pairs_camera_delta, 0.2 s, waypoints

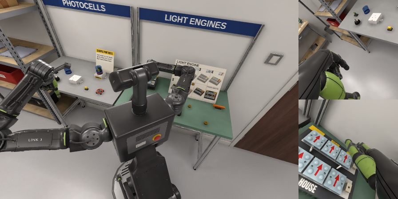R 6 -201 1300, -7 71 70, 25 -67 70, 27, tips 61 101 76, 26 140 101, 4 145 110, -17 140 102, -42 114 94. L -507 -40 767, -5 71 70, 73 51 -47, 36, tips 15 -12 124, 15 -82 125, 6 -43 74, -10 -40 66, -22 -39 59. Base. Camera 870, 5 -71 -70

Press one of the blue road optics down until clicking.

R: position x=+0 y=+0 z=+0 grip=-27 thumb thumb_x=-13 thumb_y=-28 thumb_z=+13 index index_x=-10 index_y=-70 index_z=+28 middle middle_x=+0 middle_y=-87 middle_z=+0 ring ring_x=+4 ring_y=-67 ring_z=+15 little little_x=+7 little_y=-34 little_z=+11 | L: position x=+0 y=+0 z=+0 grip=+1 index index_x=+0 index_y=+0 index_z=+0 middle middle_x=+0 middle_y=+0 middle_z=+0 ring ring_x=+0 ring_y=+0 ring_z=+0 little little_x=+0 little_y=+0 little_z=+0 | base forward=+0 left=+0 turn_left=+0.0
